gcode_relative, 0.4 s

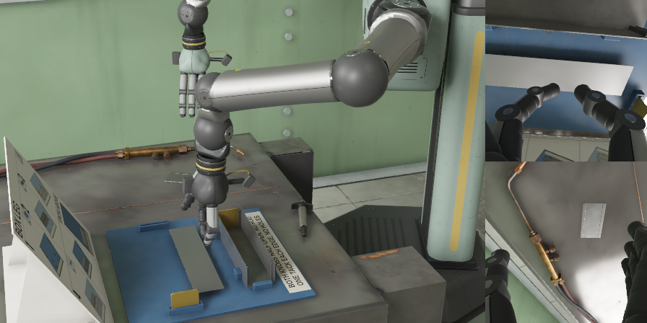R 558 -3 654, 0 0 -100, 0 100 0, 126, tips 0 -75 145, 23 74 147, 0 74 147, -23 74 147. L 462 491 548, 9 2 -100, -38 92 -2, 16, tips 0 19 145, 23 -104 128, 0 -15 146, -23 -103 129. Base. Camera 237 1800 1330, 10 -90 -42, -99 -11 -1

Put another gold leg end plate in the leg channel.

T2 G91 G1 X11.9 Y84.5 Z-2.3 A-1.5 B-1.0 C0.0 S15.6
